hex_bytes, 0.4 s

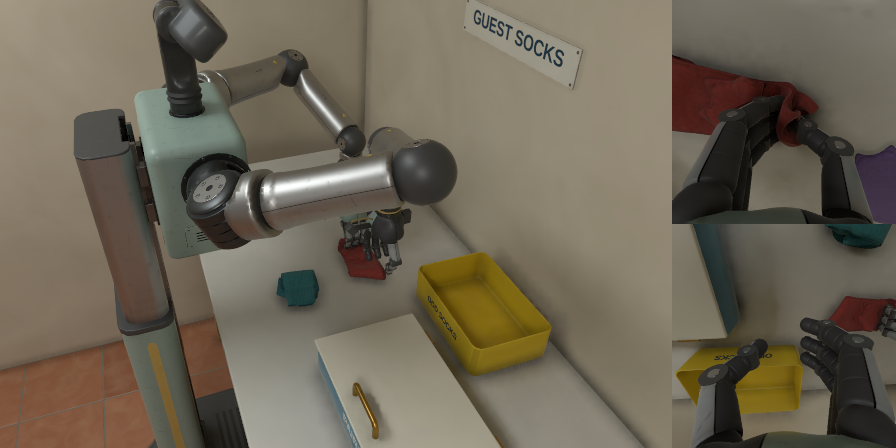R 105 834 1014, -1 100 6, -39 -6 92, 38, tips 0 -29 145, 23 27 147, 0 27 146, -23 27 146. L 38 995 1298, 3 100 -6, -39 6 92, 4, tips 0 14 146, 23 -7 147, 0 -7 147, -23 -6 147. Base. Camera 1017, 0 58 81, 100 1 0

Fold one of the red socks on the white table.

800800800800800800B138008008008008008008008008008008008008047C77B0800800800FFF8007FA7F880082080280080F80180080E7FE800800800
